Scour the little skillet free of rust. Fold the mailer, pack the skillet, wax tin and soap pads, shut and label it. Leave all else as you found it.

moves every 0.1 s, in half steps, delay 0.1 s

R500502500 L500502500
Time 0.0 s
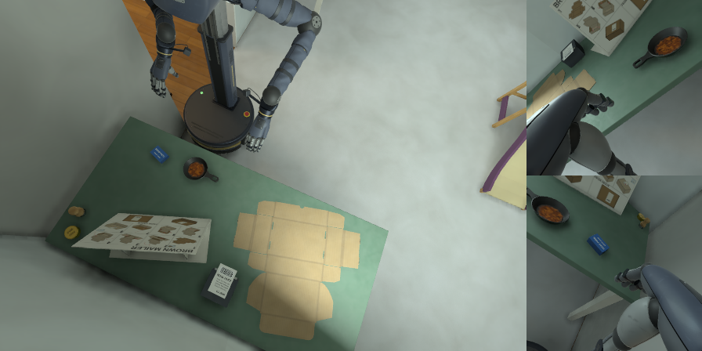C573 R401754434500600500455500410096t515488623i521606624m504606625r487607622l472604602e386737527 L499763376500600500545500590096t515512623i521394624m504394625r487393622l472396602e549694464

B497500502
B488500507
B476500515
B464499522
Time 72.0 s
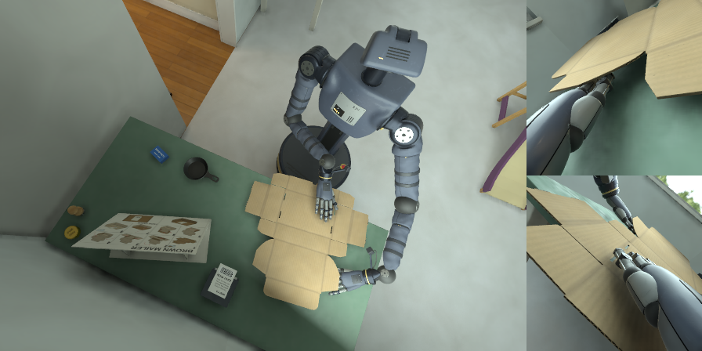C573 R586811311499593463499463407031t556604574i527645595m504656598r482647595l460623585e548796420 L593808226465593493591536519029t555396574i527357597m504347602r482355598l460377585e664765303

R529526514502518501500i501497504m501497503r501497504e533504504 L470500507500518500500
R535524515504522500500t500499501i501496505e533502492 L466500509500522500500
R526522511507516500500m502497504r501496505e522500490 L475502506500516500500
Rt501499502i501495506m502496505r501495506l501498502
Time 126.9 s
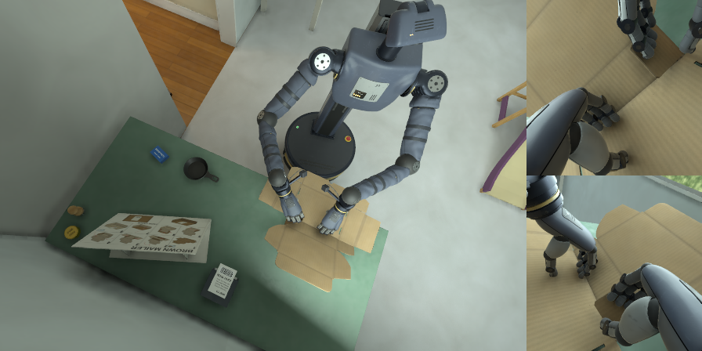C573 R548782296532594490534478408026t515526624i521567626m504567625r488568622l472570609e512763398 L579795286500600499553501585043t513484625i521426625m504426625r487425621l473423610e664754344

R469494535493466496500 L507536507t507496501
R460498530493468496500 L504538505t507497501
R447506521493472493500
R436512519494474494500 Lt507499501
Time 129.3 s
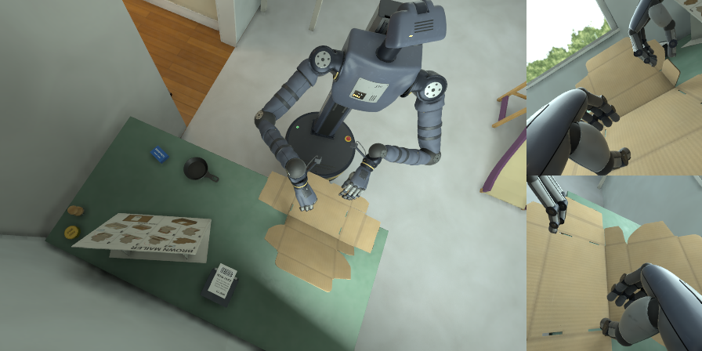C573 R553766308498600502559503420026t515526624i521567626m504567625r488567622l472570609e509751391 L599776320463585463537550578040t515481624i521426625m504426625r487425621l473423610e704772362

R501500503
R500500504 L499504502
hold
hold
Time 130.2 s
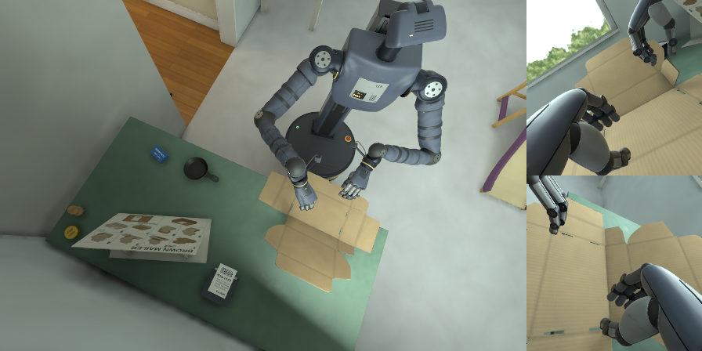C573 R553766309498600502560503420026t515526624i521567626m504567625r488567622l472570609e509751391 L599776320463585463538550578040t515481624i521426625m504426625r487425621l473423610e704771362

Re498486503 Le503488507
Re500484504 Le505484508
Re501486506 Le505482508
Re500482507 L501504498e504480509
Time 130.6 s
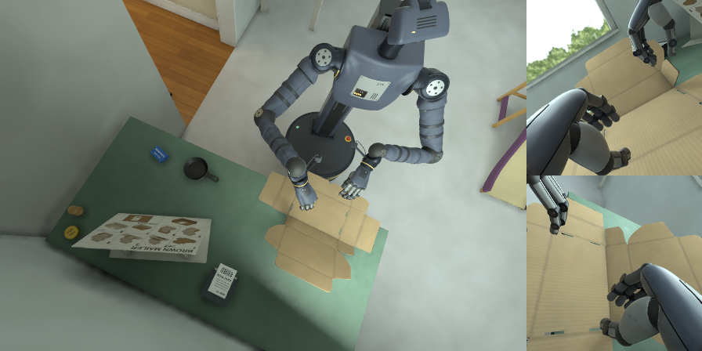C573 R553766309498600502560503420026t515526624i521567626m504567625r488567622l472570609e509749392 L599776320463585463538550578040t515481624i521426625m504426625r487425621l473423610e705769363

Re500480507 Le504478512
Re502478508 Le504476512
Re502476508 Le503472514
R500504500e502474508 Le503472514
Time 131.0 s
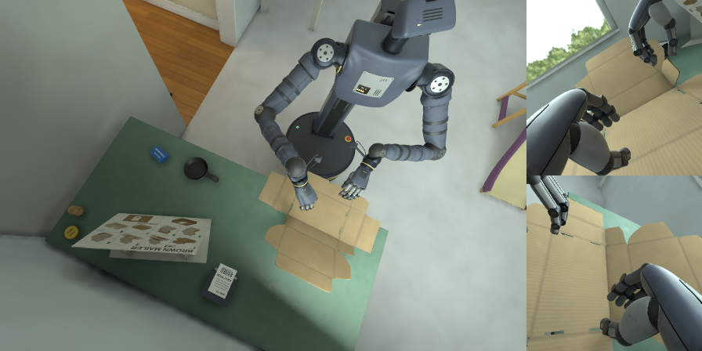C573 R553766309498600502560503420026t515526624i521567626m504567625r488567622l472570609e509745394 L599776320463585463538550578040t515481624i521426625m504426625r487425621l473423610e705764366

Re504474509 Le503472514
Re504474509 Le502470515
Re504472509 Le500468514
Re505472508 L499504502e500468514
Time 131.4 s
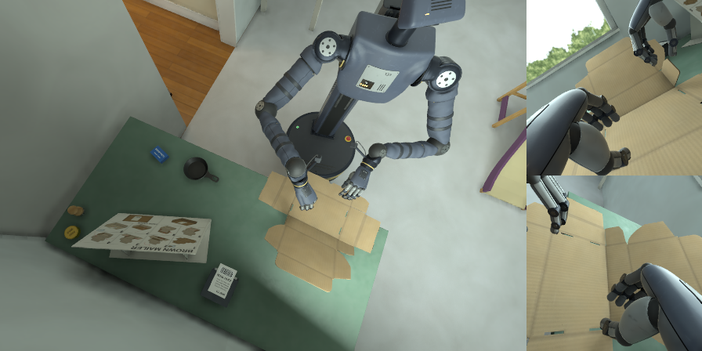C573 R553766309498600502560503420026t515526624i521567626m504567625r488567622l472570609e510740396 L599776320463585463537550578040t515481624i521426625m504426625r487425621l473423610e706758369

Re505472508 Le500468514
Re505472508 Le500468514
Re505470508 Le499470513
Re505472508 Le499470513
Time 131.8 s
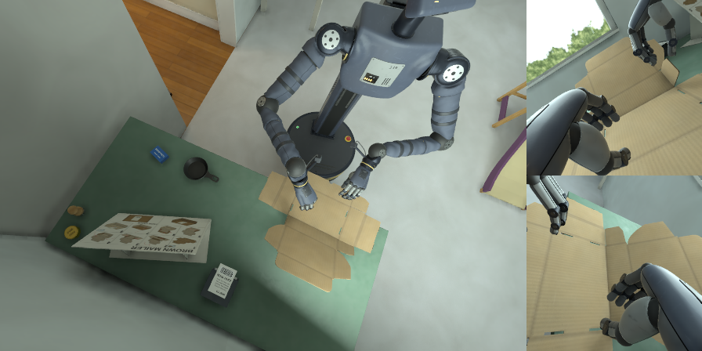C573 R553766309498600502560503420026t515526624i521567626m504567625r488567622l472570609e511734398 L599776320463585463537550578040t515481624i521426625m504426625r487425621l473423610e706751373

Re506472506 L502502501e499470513
Re506472506 Le497470512
Re506472506 Le497470512
R500500500e507474504 Le495472511
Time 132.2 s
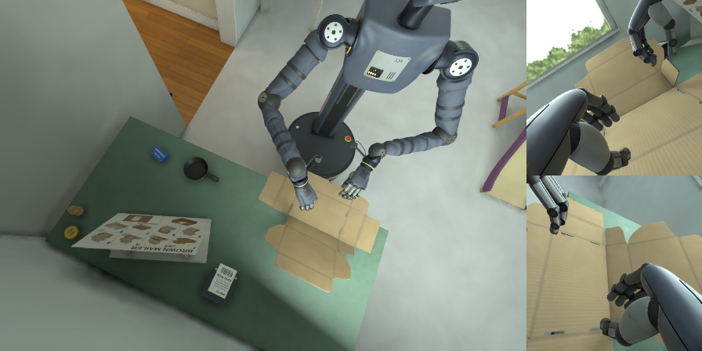C573 R553766309498600502560503420026t515526624i521567626m504567625r488567622l472570609e512728400 L599776320463585463538550578040t515481624i521426625m504426625r487425621l473423610e705745376

R500500500e505478503 Le496476510
Re503482502 L500500500e497482505
Re502486501 Le498486503
hold
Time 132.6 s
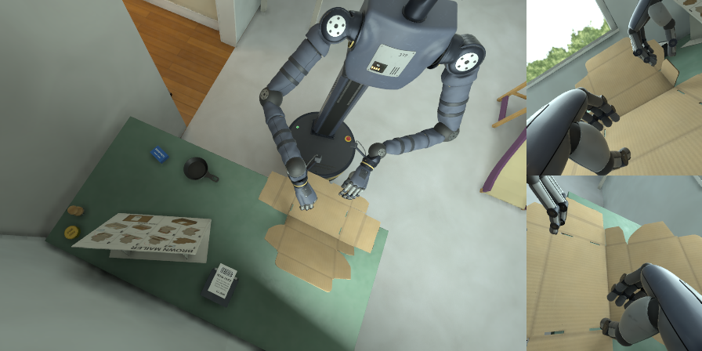C573 R553766309498600502560503420026t515526624i521567626m504567625r488567622l472570609e514724401 L599776320463585463537550578040t515481624i521426625m504426625r487425621l473423610e704740378

Re500490500 Le499490502
hold
hold
hold
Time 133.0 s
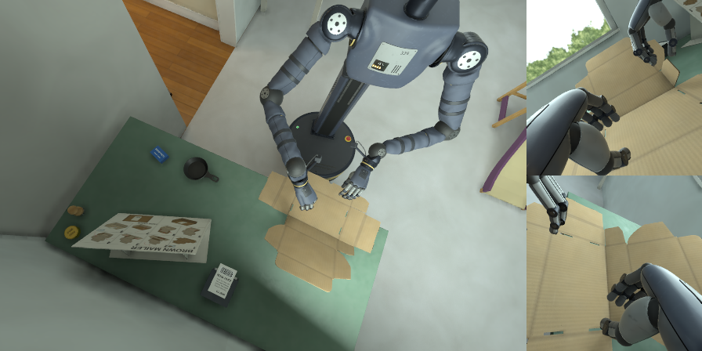C573 R553766309498600502560503420026t515526624i521567626m504567625r488567622l472570609e514722401 L599776320463585463537550578040t515481624i521426625m504426625r487425621l473423610e704739379

hold
R500500500
R503500502 L503502502 B501500499
R507500504 L506502506 B503500497
R507502507500498500500 L507502507500498500500 B505500494
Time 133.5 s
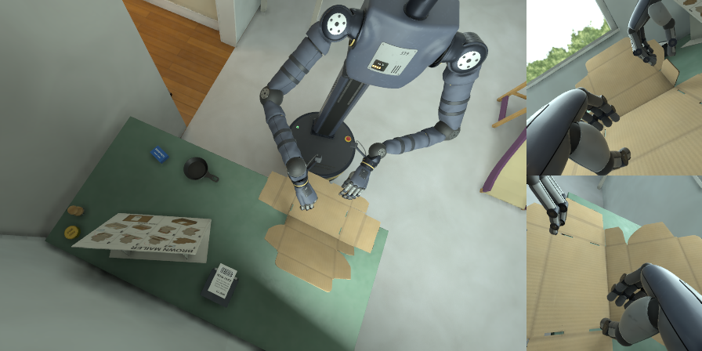C573 R553766309498600502559503420026t515526624i521567626m504567625r488567622l472570609e514722401 L599776320463585463538550578040t515481624i521426625m504426625r487425621l473423610e704739379

R509504508 L508502510 B506500491
R513504510500498500500 L513502513500498500500 B508500489
R517502511500496500500 L518502516500496500500 B510500488
R523500512 L522502518500496500500 B511500486
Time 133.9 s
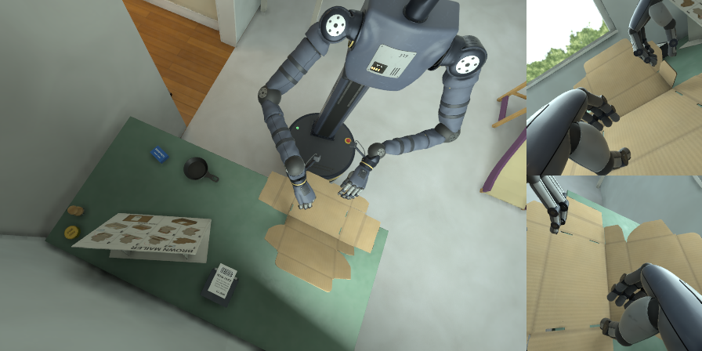C573 R551766310498600502558503419026t515526624i521567626m504567625r488567622l472570609e512723402 L598776320463585464538550578040t515481624i521426625m504426625r487425621l473423610e704739377

R529502511500496500500 L524504518500496500500 B512500485
R530502512500494500500 L529504521500494500500 B513500483
R535502512500494500500 L531502522500494500500 B514500482
R536502513500494500500 L533502523500494500500e530492516 B515500481
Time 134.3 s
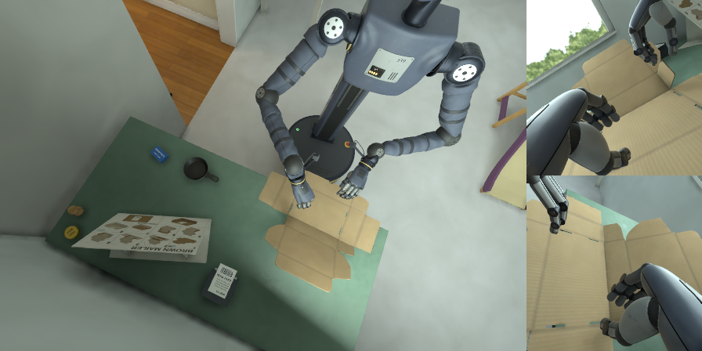C573 R550766310498600502558503418026t515526624i521567626m504567625r488567622l472570609e510724402 L597776321462585464539550577040t515481624i521426625m504426625r487425621l473423610e704739373

R542502512501492498500 L537502523500494500500 B516500480
R542502512500492500500 L539502524500492500500 B516500479
R543502510500492500500 L541504525500492500500 B516500479
R545502511500492500500 L541502525500492500500 B516500479
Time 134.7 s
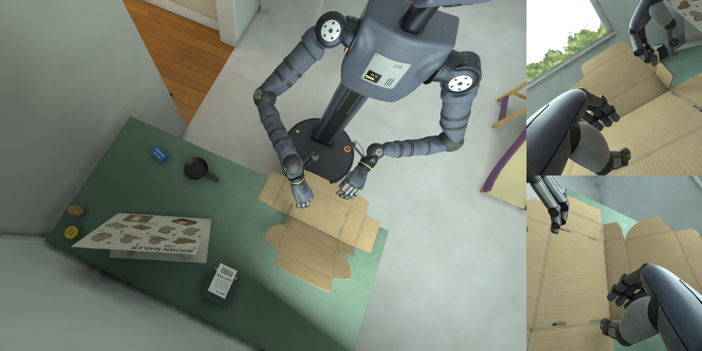C573 R549766311498600502557503418026t515526624i521567626m504567625r488567622l472570609e507725402 L596776321462585464539550577040t515481624i521426625m504426625r487425621l473423610e704738366

R546502512500492500500 L542502524500492500500 B516500479
R545502511500492500500 L542502524500492500500 B516500479
R544502509500492500500 L540504523500492500500e531486515 B516500480
R543502506501492498500 L539504520500492500500 B515500481
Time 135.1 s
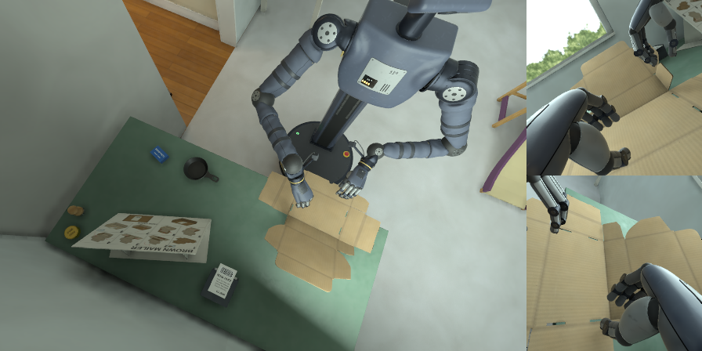C573 R549766311498600502557503418026t515526624i521567626m504567625r488567622l472570609e506727402 L596775321462585464540550577040t515481624i521426625m504426625r487425621l473423610e704736360

R543502506501494498500 L538502519500492500500 B514500483
R541500507500494500500 L538502519500492500500 B513500484
R536502506500492500500 L534502517500494500500 B511500485
R532502506500494500500 L531502515500494500500 B510500487
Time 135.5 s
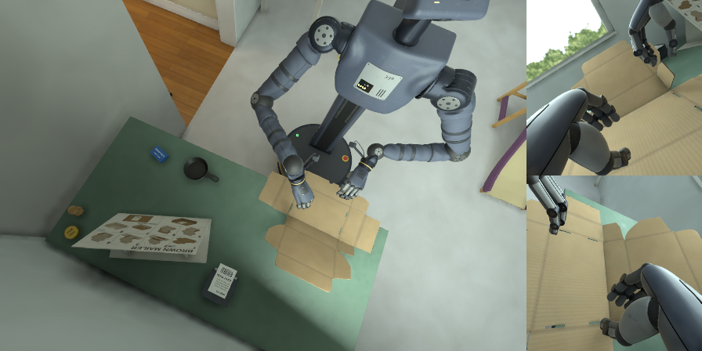C573 R550766310499600502557503418026t515526624i521567626m504567625r488567622l472570609e505729400 L596776320462585464539550577040t515481624i521426625m504426625r487425621l473423610e704733353

R531502503500494500500 L528502512500494500500 B509500490
R528502501500494500500 L524504510500494500500 B507500492
R520502498500496500500 L519504507 B505500493
R517500499500496500500 L516502505500498500500 B504500495
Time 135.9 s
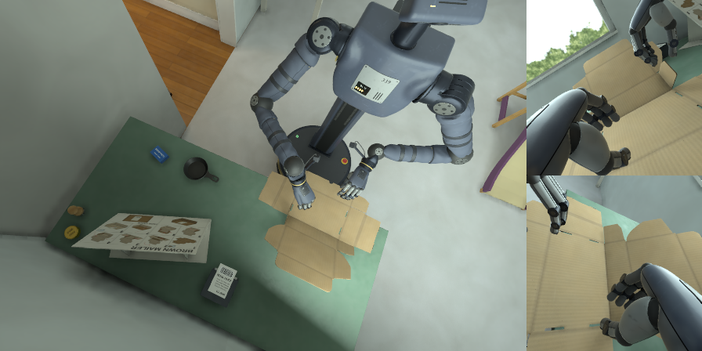C573 R551766309499600502558503419026t515526624i521567626m504567625r488567622l472570609e505730398 L598776320462585464538550578040t515481624i521426625m504426625r487425621l473423610e704731350

R513500499 L512500503500496500500
R509502496500498500500 L509502501
R507502497
R506502499 L504502500
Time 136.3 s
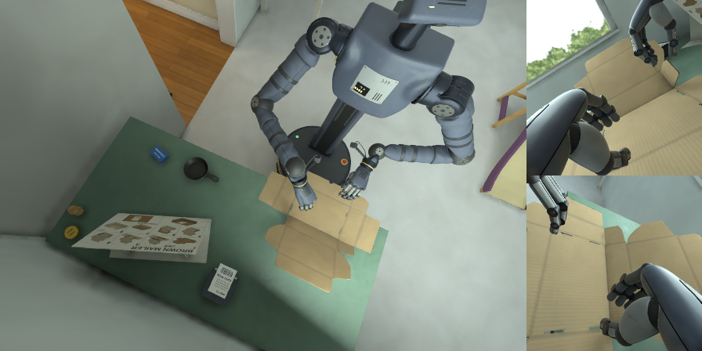C573 R553766309498600503559503420026t515526624i521567626m504567625r488567622l472570609e505730397 L599776320463585463537550578040t515481624i521426625m504426625r487425621l473423610e705730349

R501502498
hold
hold
hold
L509512512488506509500
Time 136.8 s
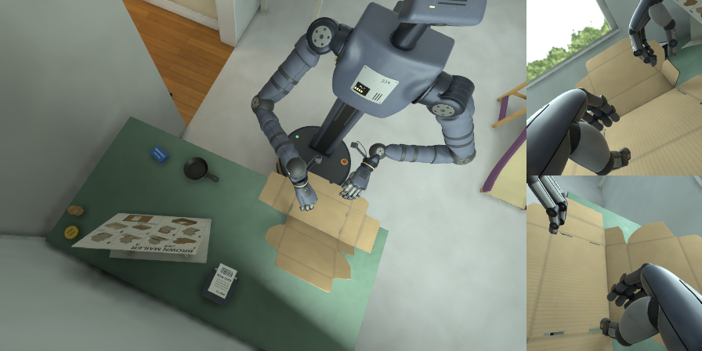C573 R553766308498600503559503420026t515526624i521567626m504567625r488567622l472570609e506730397 L599776320463585463537550578040t515481624i521426625m504426625r487425621l473423610e705729349

L515524526477512518500
L519530533473516521500
L519528533473516521500
L519528531473516521500
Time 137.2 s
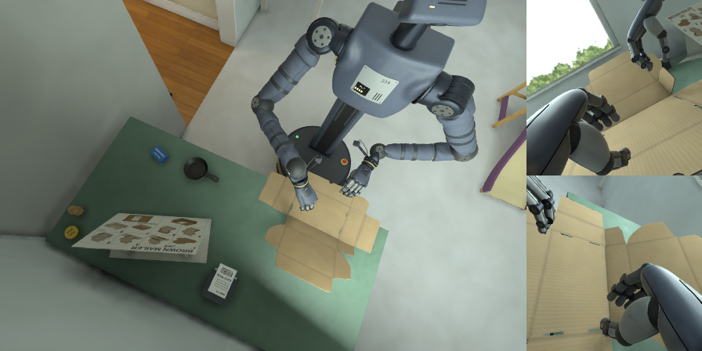C573 R553766308498600502559503420026t515526624i521567626m504567625r488567622l472570609e506730396 L602779324451575455537564568040t515481624i521426625m504426625r487425621l473423610e708728352

L516530531473518521500
L515530528471516520500
L515528528473516521500
L515528528473516521500
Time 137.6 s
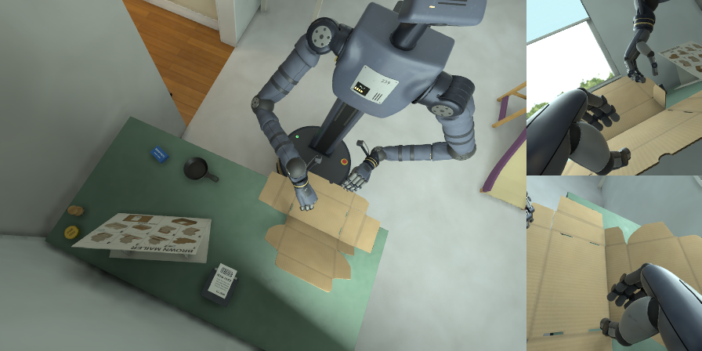C573 R553766308498600502559503420026t515526624i521567626m504567625r488567622l472570609e506730397 L605784330436556448533582548040t515481624i521426625m504426625r487425621l473423610e706730354

L515528528473516521500
L515528528474516519500
R500504500 L512532526474516519500
R504510500 L491548518475514517500
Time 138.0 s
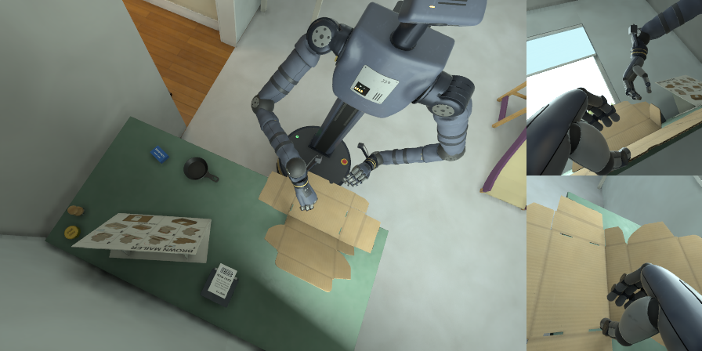C573 R553766308498600502559503420026t515526624i521567626m504567625r488567622l472570609e506730397 L608788337422534447523594526040t515481624i521426625m504426625r487425621l473423610e700736355

R507518500 L470562507478512517500
R506516499 L471548501484508511500
L486522500493504503500
hold
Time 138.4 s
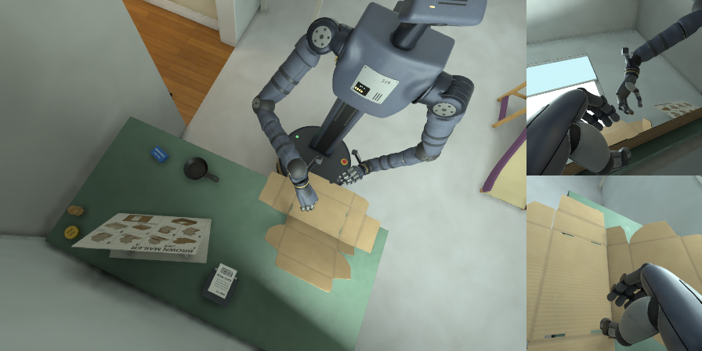C573 R554768308498600502559503420026t515526624i521567626m504567625r488567622l472570609e506731397 L604798339414515451513599508040t515481624i521426625m504426625r487425621l473423610e682746358

hold
hold
hold
L498504499
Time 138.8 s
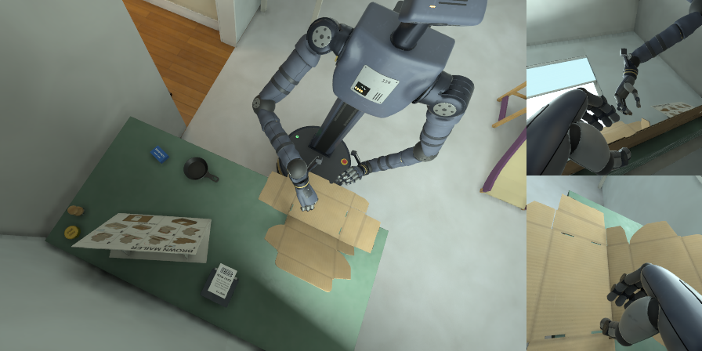C573 R554768308498600502559503420026t515526624i521567626m504567625r488567622l472570609e507731397 L604798339414515451513599508040t515481624i521426625m504426625r487425621l473423610e682746358

R498502499 L498506499
R498502499
hold
hold
